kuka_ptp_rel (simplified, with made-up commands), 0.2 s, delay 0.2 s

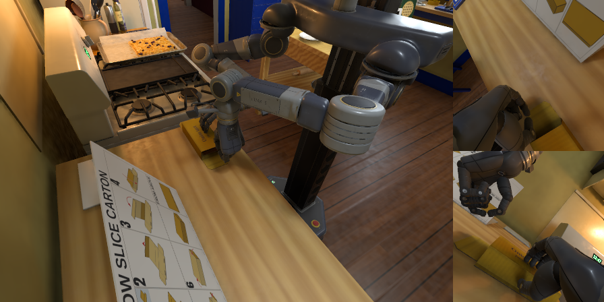R joints 46 67 -132 133 -29 -100 104, 417 -134 940, 62 -4 -78, 78 -5 62, 32, tips 15 23 124, 21 71 125, 4 70 125, -12 71 122, -27 73 109. L joints 14 100 -96 85 98 -89 156, 462 -4 966, -4 -54 -84, -7 -84 54, 0, tips 17 -38 106, 19 -56 108, 6 -43 75, -10 -40 66, -22 -39 60. Torso joints 559. Base. Camera 756 466 1499, -41 -59 -69, -83 55 2

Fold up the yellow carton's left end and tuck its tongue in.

R: PTP_REL {A1 0.11, A2 0.63, A3 2.10, A4 2.21, A5 1.38, A6 -1.00, A7 -1.94}
R: GRIP(26.7)
L: PTP_REL {A1 0.09, A2 0.11, A3 0.06, A4 0.37, A5 0.01, A6 0.01, A7 0.28}
L: GRIP(0.6)
